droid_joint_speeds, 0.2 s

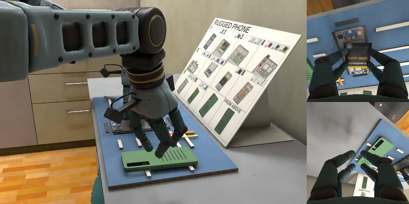R joints 35 87 -41 132 -100 72 105, 397 -291 115, 22 13 -97, -50 87 0, 11, tips 19 -14 131, 19 14 131, -19 14 131, -19 -14 131. L joints 58 19 -72 103 -120 102 155, 403 15 59, 2 1 -100, 19 98 1, 45, tips 19 30 131, 19 -31 131, -19 -31 131, -19 30 131. Torso joints 757. Base. Camera 264 -749 384, 23 90 -36, 97 -24 2

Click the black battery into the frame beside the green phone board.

[0.00, 0.00, 0.00, 0.00, 0.00, 0.00, 0.00, 0.89, 0.000, 0.000, 0.000, 0.000, 0.000, 0.000, 0.000, 0.000, 0.000, 0.000, 0.000, 0.000, -0.06, -0.08, 0.01, -0.11, -0.06, -0.04, 0.30, 0.73, 0.000, 0.000, 0.000, 0.000, 0.000, 0.000, 0.000, 0.000, 0.000, 0.000, 0.000, 0.000, 0.000, 0.000, 0.000, 0.00]
